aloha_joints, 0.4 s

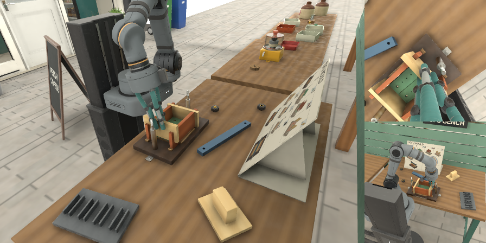R joints -44 119 11 110 0 66 -102, 334 -184 102, 27 0 -96, 0 -100 0, 19. Torso joints 672. Base. Camera 745 -683 546, -45 69 -56, 85 52 -4
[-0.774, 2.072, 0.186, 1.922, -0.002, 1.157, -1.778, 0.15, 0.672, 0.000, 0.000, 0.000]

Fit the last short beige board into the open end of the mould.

[-0.780, 2.077, 0.202, 1.943, 0.020, 1.113, -1.776, 0.08, 0.673, 0.000, 0.000, 0.000]
